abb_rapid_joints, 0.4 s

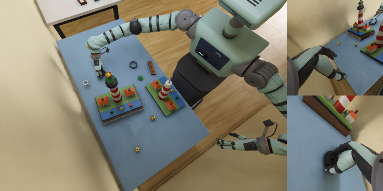R joints 59 61 -36 43 130 -81 -48, 617 -452 12, 0 0 -100, 63 78 0, 51, tips 13 9 105, 18 72 106, 4 73 105. L joints 1 79 33 121 130 -85 43, 412 334 221, -13 -41 -90, -96 30 0, 60, tips 13 -3 104, 18 -76 106, 3 -75 105. Torso joints 164. Base. Camera 749 113 819, -29 -27 -92, -76 65 5
T_ROB_R: MoveAbsJ [58.7,60.9,-36.0,42.9,130.0,-80.5,-48.1], vmax, fine, tool0;
T_ROB_R: g_MoveTo 51.2;
T_ROB_R: Set_thumb [12.7,8.7,104.9];
T_ROB_R: Set_index [17.9,71.8,105.7];
T_ROB_R: Set_middle [3.6,73.2,105.3];
T_ROB_L: MoveAbsJ [1.1,79.0,33.0,120.7,129.9,-84.8,43.5], vmax, fine, tool0;
T_ROB_L: g_MoveTo 59.7;
T_ROB_L: Set_thumb [12.6,-3.2,104.4];
T_ROB_L: Set_index [17.8,-75.6,105.7];
T_ROB_L: Set_middle [3.2,-75.3,105.4];
Set_torso [164.3];
Set_base [0.0,0.0,0.0];

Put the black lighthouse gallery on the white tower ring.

T_ROB_R: MoveAbsJ [59.6,66.9,-39.0,51.9,132.9,-80.3,-41.5], vmax, fine, tool0;
T_ROB_R: g_MoveTo 35.5;
T_ROB_R: Set_thumb [12.7,16.0,104.0];
T_ROB_R: Set_index [17.8,67.9,105.8];
T_ROB_R: Set_middle [3.6,70.5,105.2];
T_ROB_L: MoveAbsJ [0.9,78.8,33.1,120.9,129.9,-84.8,43.5], vmax, fine, tool0;
T_ROB_L: g_MoveTo 60.1;
T_ROB_L: Set_index [17.7,-75.2,105.7];
T_ROB_L: Set_middle [3.2,-75.0,105.4];
